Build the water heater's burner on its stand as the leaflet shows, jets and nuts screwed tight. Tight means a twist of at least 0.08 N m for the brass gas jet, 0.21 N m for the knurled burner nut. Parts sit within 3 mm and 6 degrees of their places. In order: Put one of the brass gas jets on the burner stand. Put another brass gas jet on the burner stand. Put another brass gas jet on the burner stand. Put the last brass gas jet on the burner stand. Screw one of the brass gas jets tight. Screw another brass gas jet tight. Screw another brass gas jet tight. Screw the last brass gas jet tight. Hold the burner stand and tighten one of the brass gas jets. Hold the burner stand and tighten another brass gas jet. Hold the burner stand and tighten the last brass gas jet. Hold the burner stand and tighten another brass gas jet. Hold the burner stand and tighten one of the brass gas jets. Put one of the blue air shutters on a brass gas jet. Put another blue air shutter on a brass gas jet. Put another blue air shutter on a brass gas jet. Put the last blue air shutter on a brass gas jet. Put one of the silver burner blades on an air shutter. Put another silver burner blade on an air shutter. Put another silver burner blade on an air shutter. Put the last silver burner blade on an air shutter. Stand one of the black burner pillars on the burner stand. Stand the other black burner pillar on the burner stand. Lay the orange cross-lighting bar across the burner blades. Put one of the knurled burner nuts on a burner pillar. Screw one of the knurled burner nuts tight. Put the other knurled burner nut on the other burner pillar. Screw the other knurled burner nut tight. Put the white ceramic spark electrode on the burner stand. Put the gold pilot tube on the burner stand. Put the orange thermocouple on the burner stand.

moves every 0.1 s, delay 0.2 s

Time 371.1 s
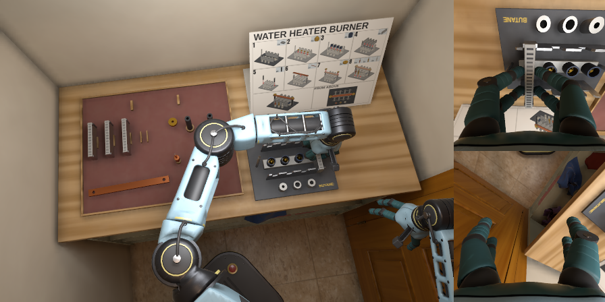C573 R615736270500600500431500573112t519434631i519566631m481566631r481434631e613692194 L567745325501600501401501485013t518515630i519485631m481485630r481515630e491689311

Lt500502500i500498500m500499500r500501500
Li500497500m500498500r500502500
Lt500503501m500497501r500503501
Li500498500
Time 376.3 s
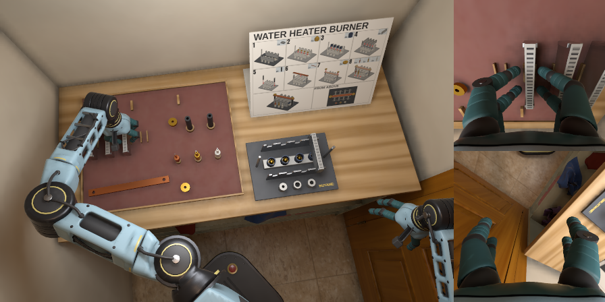C573 R614736270500600500432500573112t519434631i519566631m481566631r481434631e613692195 L417758343500600500401500487022t518519631i519481631m481481631r481519631e410677271

Lt500496500i500503500m500504500r500496500
Lt500493497i500513495m500513495r500488495
Lt500482491i500528485m500528485r500472485
Lt500476487i500535477m500535476r500464476
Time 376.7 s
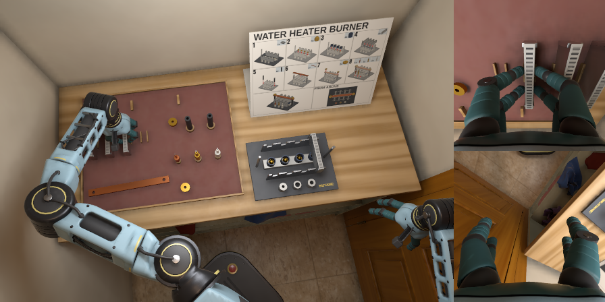C573 R614736270500600500431500573112t519434631i519566631m481566631r481434631e613692195 L417758343500600500401500487013t518514631i519486631m481486631r481514631e410677271

Lt500479489i500532480m500532479r500467479
Lt500481490i500531481m500531480r500469480
Li500530482m500530481r500470481
Li500529482
Lt500482491m500530482r500470482
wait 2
L501482498
L506464498
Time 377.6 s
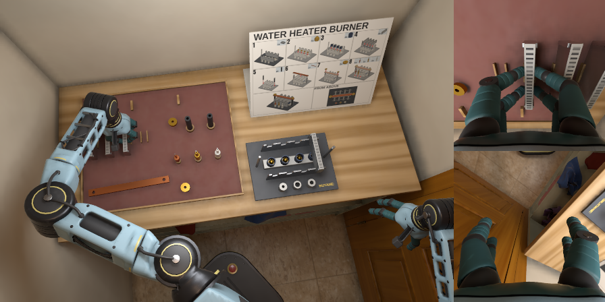C573 R614736270500600500431500573112t519434631i519566631m481566631r481434631e613692195 L417758343500600500401500487007t518512630i519488630m481488630r481512630e410677271

L522447495
L541442492
L561447489
L575457488e503497507
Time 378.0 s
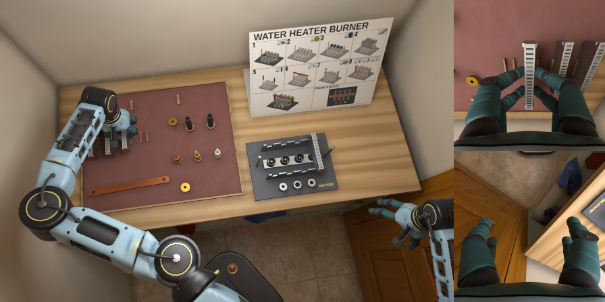C573 R614736270500600500431500573112t519434631i519566631m481566631r481434631e612692195 L422745342500600501401500487007t518512630i519488630m481488630r481512630e409673268

L583470486499500499500
L588478486
L589484485
L591487484
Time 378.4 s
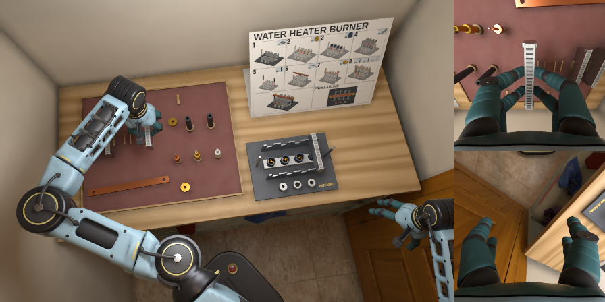C573 R614736270500600500432500573112t519434631i519566631m481566631r481434631e613692195 L444733339500600501401500487007t518512630i519488630m481488630r481512630e410672270

L591489484
L591489484
L591489484
L592489484
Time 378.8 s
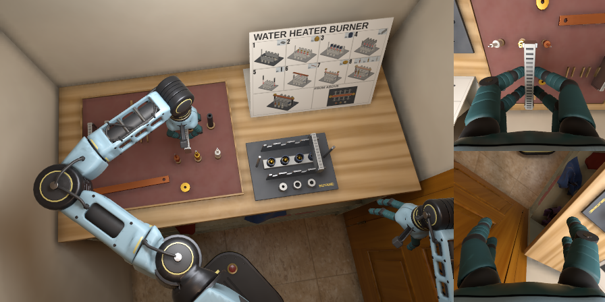C573 R614736270500600500432500573112t519434631i519566631m481566631r481434631e613692195 L473729335500600501401500487007t518512630i519488630m481488630r481512630e416674281

L592489484500499499500
L592490484
L591490485e574513542
L591492484e578508534
